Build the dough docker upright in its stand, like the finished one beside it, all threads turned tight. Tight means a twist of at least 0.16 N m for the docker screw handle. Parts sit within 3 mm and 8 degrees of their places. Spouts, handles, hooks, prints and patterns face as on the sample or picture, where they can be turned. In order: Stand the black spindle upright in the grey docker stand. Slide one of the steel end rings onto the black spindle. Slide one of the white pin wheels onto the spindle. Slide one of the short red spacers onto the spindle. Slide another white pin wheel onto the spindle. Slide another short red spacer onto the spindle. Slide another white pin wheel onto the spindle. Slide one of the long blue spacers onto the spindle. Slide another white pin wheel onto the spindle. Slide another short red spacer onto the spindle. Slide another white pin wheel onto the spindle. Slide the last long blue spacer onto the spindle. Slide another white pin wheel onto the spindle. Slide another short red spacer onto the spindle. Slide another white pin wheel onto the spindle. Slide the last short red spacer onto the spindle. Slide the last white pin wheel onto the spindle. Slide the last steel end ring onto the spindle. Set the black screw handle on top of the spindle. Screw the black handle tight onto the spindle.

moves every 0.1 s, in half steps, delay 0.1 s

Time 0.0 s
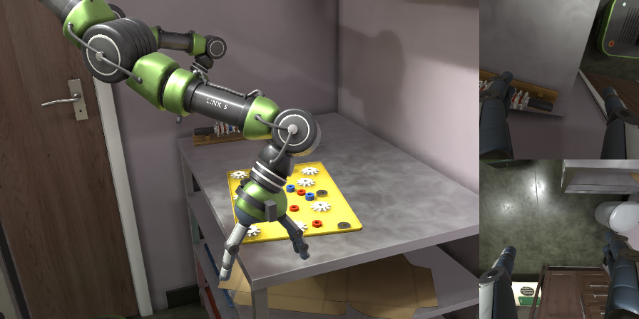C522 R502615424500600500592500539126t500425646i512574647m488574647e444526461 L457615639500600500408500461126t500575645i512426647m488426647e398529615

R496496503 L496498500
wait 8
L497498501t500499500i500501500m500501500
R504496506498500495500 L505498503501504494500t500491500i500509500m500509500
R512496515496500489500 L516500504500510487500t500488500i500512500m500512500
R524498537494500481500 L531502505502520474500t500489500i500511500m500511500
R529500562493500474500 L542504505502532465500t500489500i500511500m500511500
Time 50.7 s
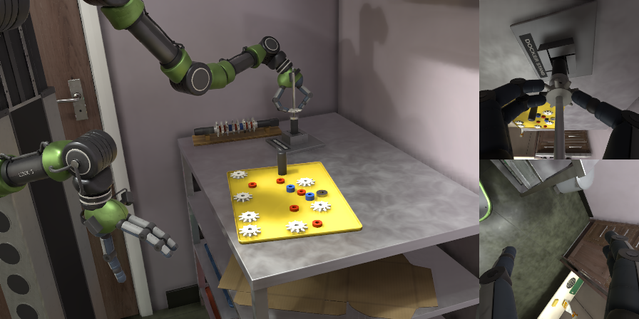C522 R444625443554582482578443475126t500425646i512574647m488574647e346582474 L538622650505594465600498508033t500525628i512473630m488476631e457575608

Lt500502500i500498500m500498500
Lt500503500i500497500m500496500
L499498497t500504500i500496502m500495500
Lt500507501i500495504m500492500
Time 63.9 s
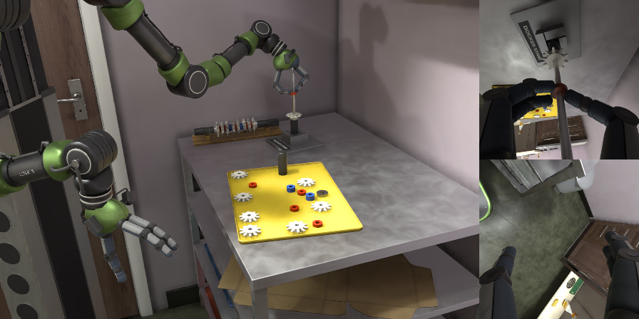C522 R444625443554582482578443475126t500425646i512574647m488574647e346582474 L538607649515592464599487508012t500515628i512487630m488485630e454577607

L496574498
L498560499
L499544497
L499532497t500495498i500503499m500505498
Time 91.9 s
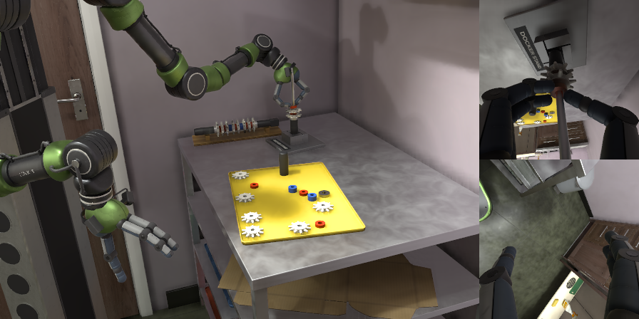C522 R444625443554582482578443475126t500425646i512574647m488574647e346582474 L538616649515592463599488508013t500515628i512486630m488484631e453577607

Lt500505500i500495500m500495500
Lt500507501i500493500m500494500
hold
Lt500504501
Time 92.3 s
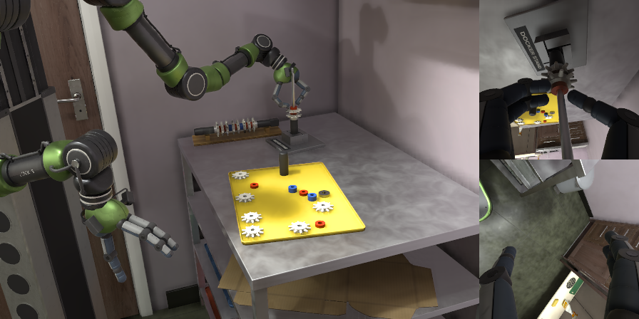C522 R444625443554582482578443475126t500425646i512574647m488574647e346582474 L538616649515592464599487508024t500521628i512480630m488479631e453578606

L498492499t500502501
L497480501
L497470514t500509500i500492500m500492499
L496464538t500511502i500489502m500490501
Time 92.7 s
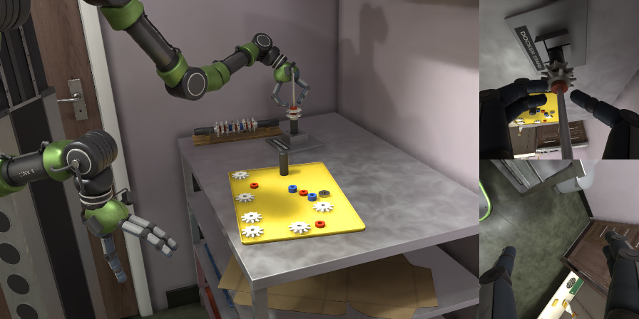C522 R444625443554582482578443475126t500425646i512574647m488574647e346582474 L538614650515592464599487508031t500525629i512476630m488476631e453577607

L496466556
L494468564
L494472551
L495476527503502499500
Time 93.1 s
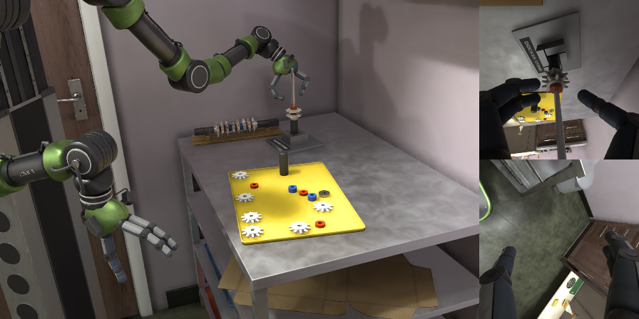C522 R444625443554582482578443475126t500425646i512574647m488574647e346582474 L538609659515592463599487508050t500534631i512467632m488467632e455572614

L496472489504506500500
L497462453504510500500
L497448422507512499500
L496436397507516499500
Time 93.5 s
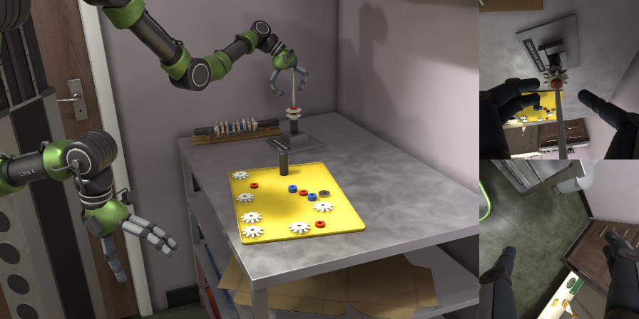C522 R444625443554582482578443475126t500425646i512574647m488574647e346582474 L538605656514593465599487505050t500534631i512467632m488467632e456572613

L495432381509518500500
L494434369509520500500
L494444365509522500500
L494452360509522500500
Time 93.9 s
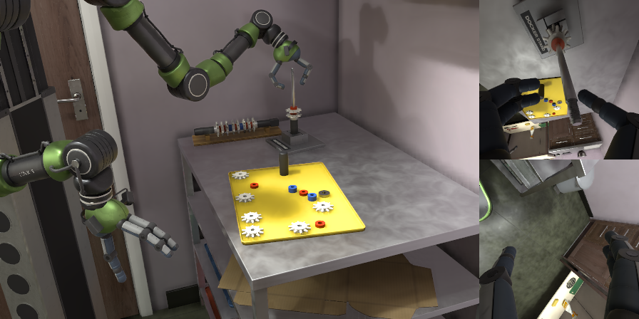C522 R444625443554582482578443475126t500425646i512574647m488574647e346582474 L537594635510595469599487493050t500534631i512467632m488467632e455579602

L494466356509522500500
L493478353509520500500
L491490352509520500500
L491502352509520500500
